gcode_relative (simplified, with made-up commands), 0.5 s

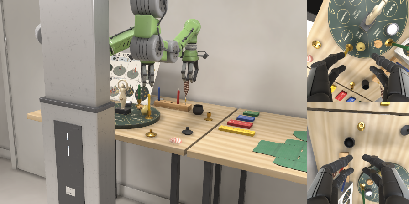R 529 -176 193, 0 0 -100, -100 -7 0, 23, tips 18 -20 147, 18 19 147, -18 19 147, -18 -19 147. L 365 -24 190, 0 -1 -100, 81 59 -1, 64, tips 18 40 147, 18 -40 147, -18 -40 146, -18 40 146. Base. Camera -1116 -900 563, 84 48 -27, 50 -87 1

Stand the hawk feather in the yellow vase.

T1 G91 G1 X68.1 Y63.0 Z8.0 A0.0 B0.0 C0.0 S22.9
T2 G91 G1 X59.1 Y124.9 Z-11.0 A0.2 B0.0 C14.4 S64.3
